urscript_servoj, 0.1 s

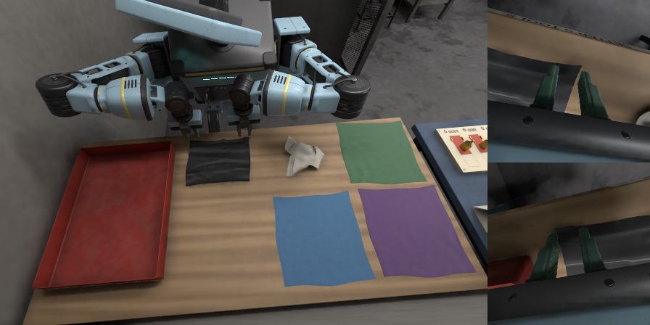R joints 145 43 -102 142 -75 79 -83, 308 -151 891, -5 0 -100, 1 100 0, 27. L joints 132 22 -90 133 -81 87 -69, 312 50 890, 1 0 -100, 0 100 0, 27. Torso joints 324. Base. Camera 862 28 1597, -51 1 -86, 8 100 -4
servoj([2.5245, 0.7433, -1.7847, 2.4862, -1.3069, 1.3750, -1.4524]) # right
rq_move(192) # right
servoj([2.3107, 0.3802, -1.5693, 2.3238, -1.4183, 1.5098, -1.2028]) # left
rq_move(193) # left
set_torso([0.324])
set_base([0.000, 0.000, 0.0000])

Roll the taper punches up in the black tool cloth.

servoj([2.5267, 0.7441, -1.7833, 2.4862, -1.3046, 1.3760, -1.4501]) # right
servoj([2.3259, 0.3808, -1.5799, 2.3235, -1.4120, 1.4978, -1.2029]) # left
set_base([0.000, 0.000, -0.0002])
